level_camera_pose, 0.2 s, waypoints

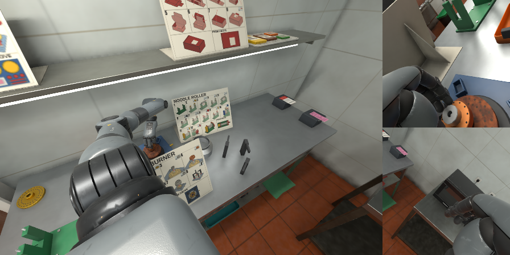R 566 182 -84, 0 100 0, 81 0 58, 96, tips 17 -13 122, 29 106 123, 6 107 125, -18 107 121. L -238 649 566, 0 100 0, -1 0 100, 33, tips 16 -22 123, 26 -72 124, 6 -71 124, -13 -40 66. Base. Head 54 43. Camera 768, 0 68 73, 100 0 0
R642546229500600500581500558096t500500500i500500500m500500500r500500500 L440662391500600500499500600033t500500500i500500500m500500500r500500500 B500500500 E500500

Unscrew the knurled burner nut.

R641545229 L440662391499600500511500599034i500499500r500500499
